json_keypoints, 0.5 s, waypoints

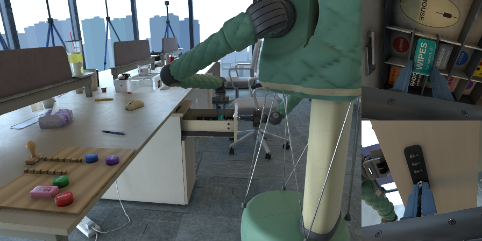R 450 -251 605, 87 49 0, 0 0 -100, 4. L 588 -217 620, 0 0 -100, 87 48 0, 33. Base. Camera -412 1295 1140, 64 -71 -29, -75 -66 -5
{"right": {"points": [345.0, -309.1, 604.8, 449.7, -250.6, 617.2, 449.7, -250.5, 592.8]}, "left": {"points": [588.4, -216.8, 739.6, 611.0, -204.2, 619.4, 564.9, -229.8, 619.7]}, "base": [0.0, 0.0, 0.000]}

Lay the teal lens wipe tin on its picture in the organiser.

{"right": {"points": [344.8, -309.9, 604.5, 449.6, -251.5, 614.7, 449.6, -251.4, 594.6]}, "left": {"points": [586.8, -218.7, 708.4, 595.2, -214.0, 588.3, 577.6, -223.7, 588.4]}}
